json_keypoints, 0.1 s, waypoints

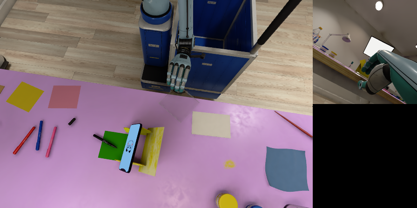R 40 576 760, 6 88 -47, 4 47 88, 31, tips 18 31 148, 25 79 149, 5 80 149, -15 80 145, -33 82 130. Camera 83 920 1446, 7 -34 -94, -99 -17 -1
{"arm": {"points": [32.8, 470.7, 816.3, 39.5, 564.3, 737.4, 41.4, 588.1, 781.9], "thumb": [18.2, 31.0, 147.9], "index": [24.6, 78.9, 149.2], "middle": [4.9, 79.8, 149.1], "ring": [-14.7, 80.4, 144.6], "little": [-33.2, 82.2, 130.2]}}

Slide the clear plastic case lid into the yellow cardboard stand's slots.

{"arm": {"points": [32.5, 475.9, 815.7, 40.2, 572.2, 741.8, 41.6, 590.9, 777.0], "thumb": [18.3, 36.3, 147.9], "index": [24.6, 72.5, 149.2], "middle": [4.9, 73.4, 149.1], "ring": [-14.7, 74.0, 144.6], "little": [-33.2, 74.6, 130.3]}}
